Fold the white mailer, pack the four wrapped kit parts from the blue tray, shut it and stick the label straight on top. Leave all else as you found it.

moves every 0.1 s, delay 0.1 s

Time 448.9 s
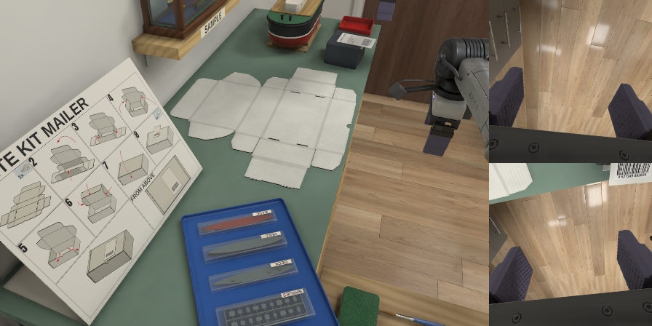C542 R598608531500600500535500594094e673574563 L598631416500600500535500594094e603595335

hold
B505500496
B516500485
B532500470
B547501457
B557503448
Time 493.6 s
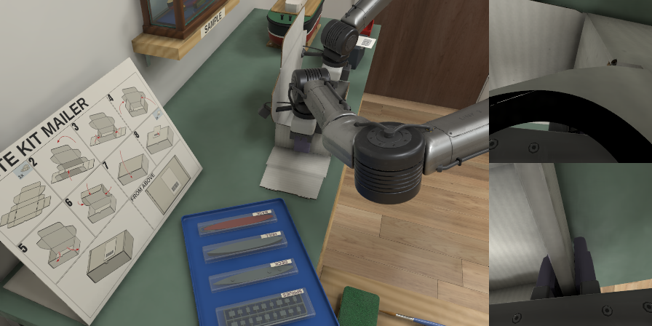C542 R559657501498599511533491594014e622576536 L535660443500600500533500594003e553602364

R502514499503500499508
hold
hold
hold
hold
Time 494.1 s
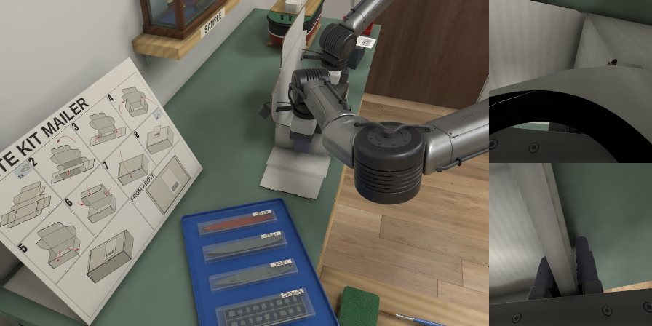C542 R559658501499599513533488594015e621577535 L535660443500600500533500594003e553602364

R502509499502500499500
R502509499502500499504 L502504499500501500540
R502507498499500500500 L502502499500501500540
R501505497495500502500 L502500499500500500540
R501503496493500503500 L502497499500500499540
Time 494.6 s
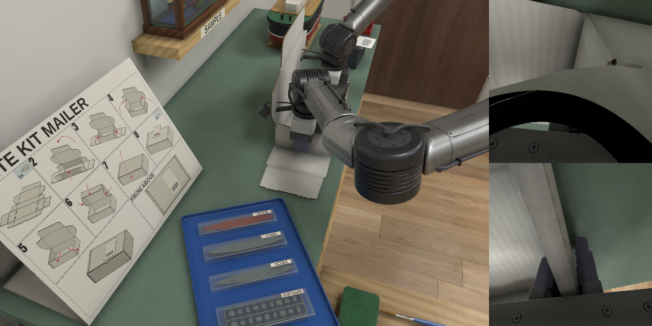C542 R559658501499599512533489594015e621577535 L535660443500600500533500594003e553602364

R501501496492500503500 L501494499500500500540
R500500497494500503504 L500486499500501500540
R500500498497500502504 L500479499
R500501499500500501504 L499469500500500500500
L500462500
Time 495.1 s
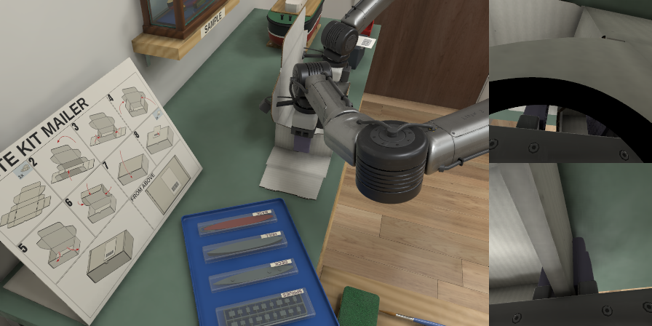C542 R559658500496600502533500594009e624578540 L535655443500600500534500594043e553600363

L500464500
L500474500
L500485500
hold
hold
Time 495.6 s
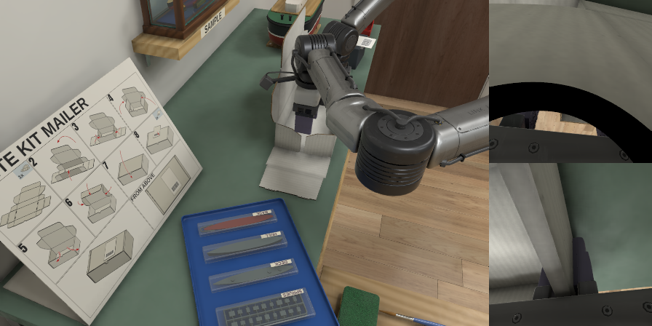C542 R559658500496600502533500594009e623578540 L535640443500600500533500594056e553595363

hold
hold
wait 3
R500497500 L497496489504500500500
R500493500 L494490478509500500500
R499488499 L490483464514499499500
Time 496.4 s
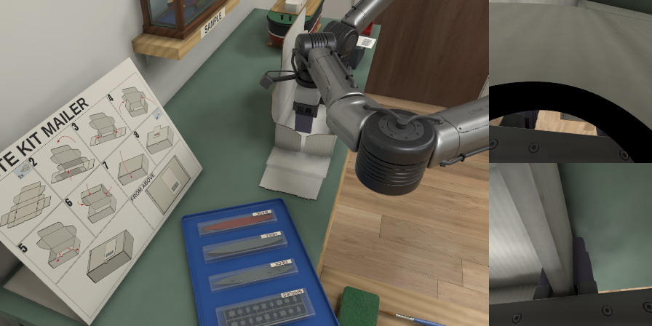C542 R559658500496600502533500594009e624578540 L535639442500600502533498594056e554595361

R499486498 L487478458518499499500
R499484500499500500500 L485476454520498500500
R500483500e503488501 L485477453520498500500
R500482500 L485484452521499498500
R500481500 L485492451522499497500
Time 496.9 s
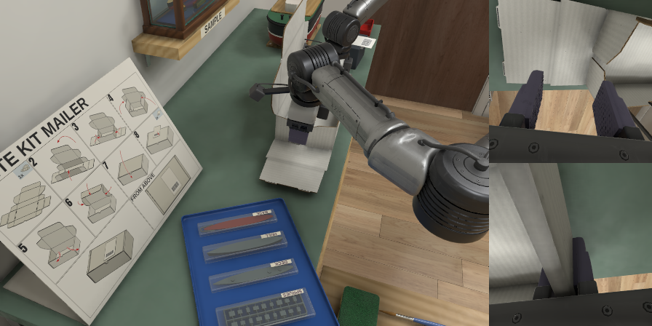C542 R559651500495600502533500594009e625574540 L528629421501595532531470590056e570592337

R500479500 L486506451522499495500
R500478500 L488517453521500494500
R500478500 L490523456520500493500e519501485
R499479500 L491523462518500494500e512503491
R500482500 L495526477514500495500
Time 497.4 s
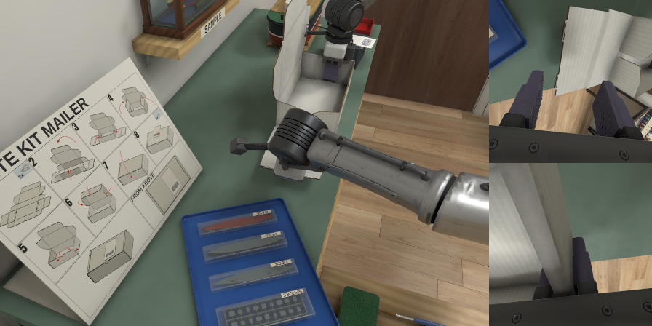C542 R559640500495600502533500594009e626568541 L521632397508576564526436572056e586590323

R499483500e503488499 L499529494510500497500
R499487501 L503528506506500498500
R500491501 L504523509
R500495500 L503514507
L501505503500500500500
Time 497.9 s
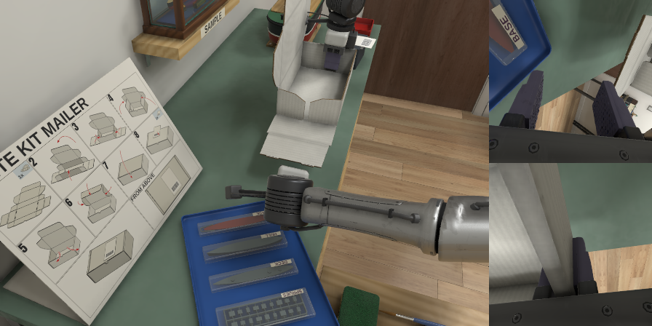C542 R559633500496600502533500594009e628564540 L521645393512564576521423561056e586592324

hold
hold
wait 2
L500499500
hold
hold
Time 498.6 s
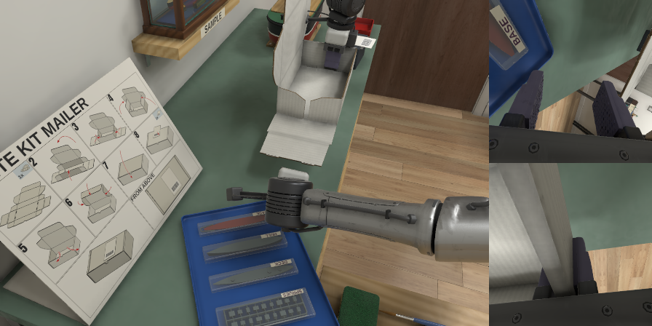C542 R559632500496600502533500594009e628563540 L521646393512564576521423561056e585592324

hold
L502501506
L504503514500500499500
R500501500 L507501523
R500503500 L509496527
R500513500 L509487524
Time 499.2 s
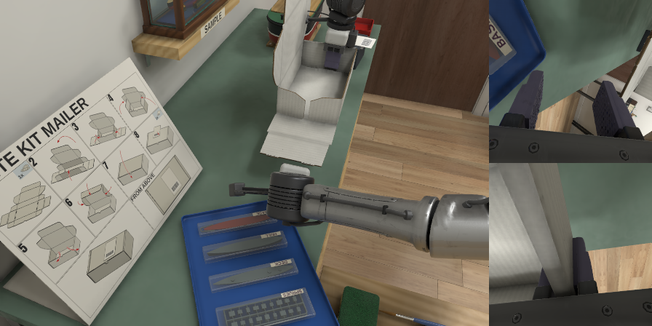C542 R559633500496600502533500594009e628564540 L523647398513564576521423561056e584592325

R500523499499500501500 L507481519
R500535496 L508483523501500501500
R500541497e493521499 L510489530501498502500
R500542498 L513499538501496503500
R499535497 L515506543501496504500
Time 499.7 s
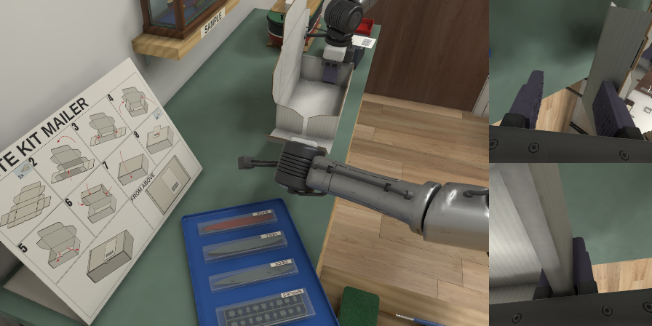C542 R559646501495600503533499594009e626570541 L527640410511563577521423560055e584592325

R500527498 L515514544
R500518498 L515516543500499501500
R499510499 L514510542498499501500
R500505499 L515500541495500502500
L514494537489500504500e478502520
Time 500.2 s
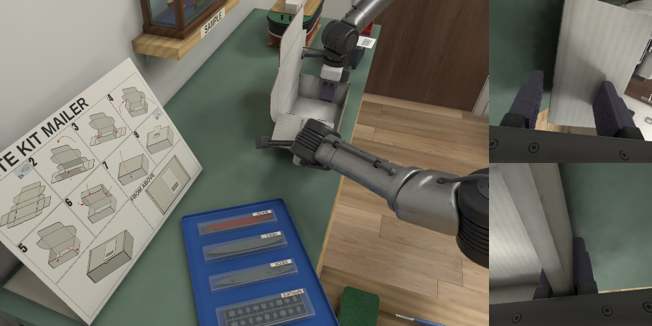C542 R559658500495600501533501594009e624578540 L535645431506563577521424561056e577595331

L511495530482500506500e475498525
L507501519478500508500
L503509511477500508500
L502515504476499508500
L501517502476500509500
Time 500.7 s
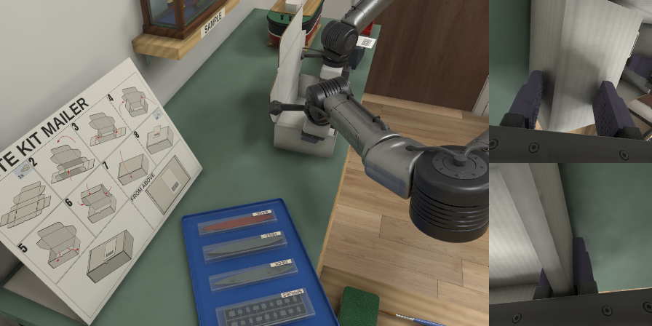C542 R559658500495600501533501594009e624579540 L539645445498583555529448580056e566595342

L500517501476500509500
L500518501476500508500
L501518501478500508500
L501518500481500507500e484499531
L500511499488500504500e490498521
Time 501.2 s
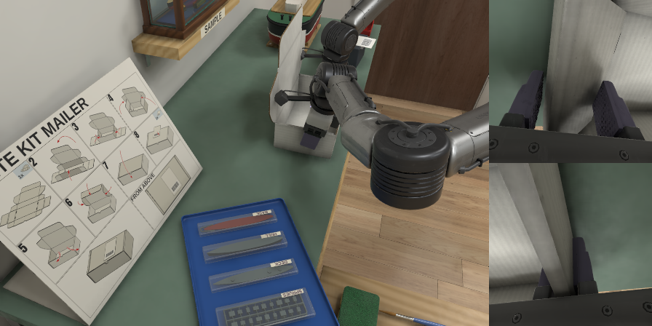C542 R559658500496600501533501594009e624579540 L540653446484597518533489594056e556596357

hold
L500501498
hold
L500501499499500500460
L500501497497500499460
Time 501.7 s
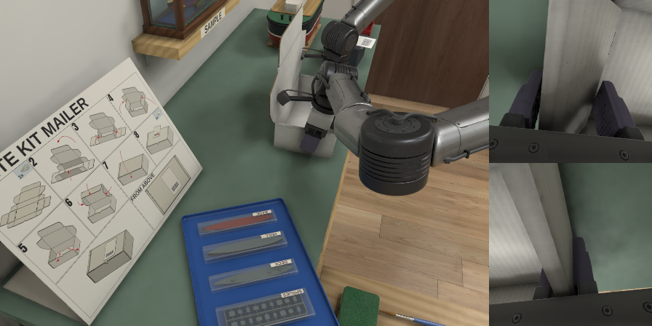C542 R559658500495600501533501594009e624579540 L540656446481598507534500594056e554595362

L499502494495500497460
L498502492493499496460
L497501491493499496460
L497501492493500496490
L498502491492500496490
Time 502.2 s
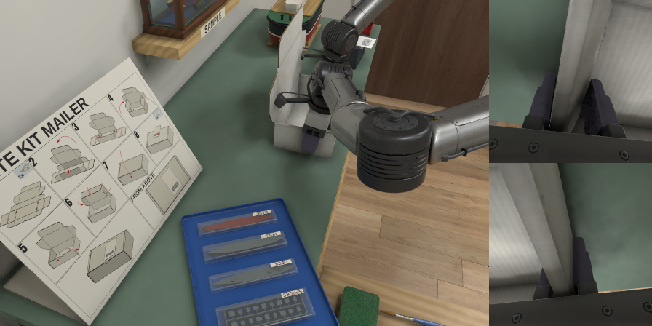C542 R559658500496600501533501594009e624579540 L539656443485599499533506594030e553595364

L499504490490500496490
L499504493490500497493
L500504495492500498494
L500501498495500499482
hold
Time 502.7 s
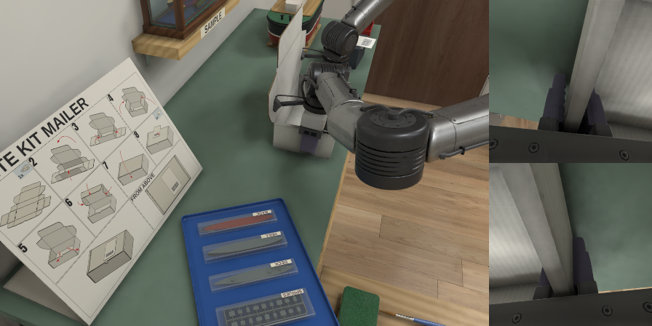C542 R559658500495600501534501594009e624579540 L538657440490599491533511594014e552595365

L500502497
hold
R500500500500500500500 L500500499500500500500
hold
hold
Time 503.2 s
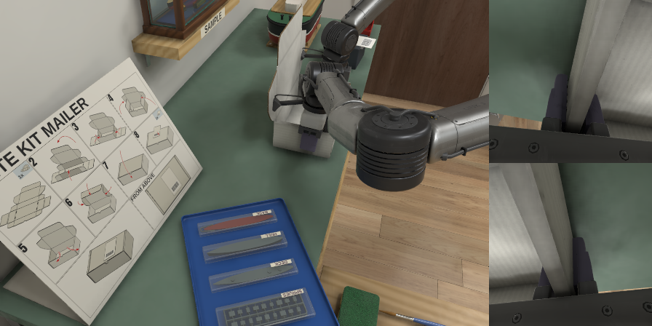C542 R559658500495600500534502594009e624579540 L538656441492600496534506594010e553595363

R501500500 L500502499
R501500500500500500500
L500504498494500502508
L500507497493499502500
L500510496491499503500
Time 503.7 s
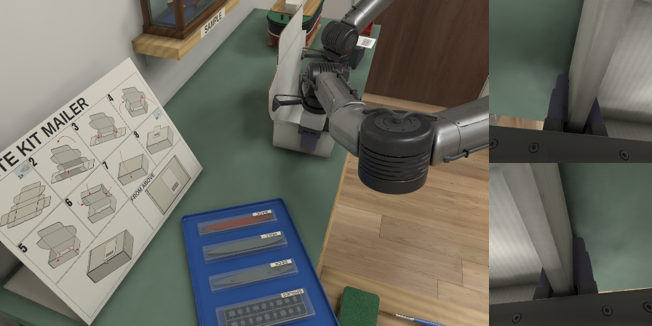C542 R559658500495600500534502594009e624579541 L538656441493600497534505594009e553595363

L499513496489499504500
L499514495487499504508
L500514496490499503508
L500515496492499502508
L500513496494500501508
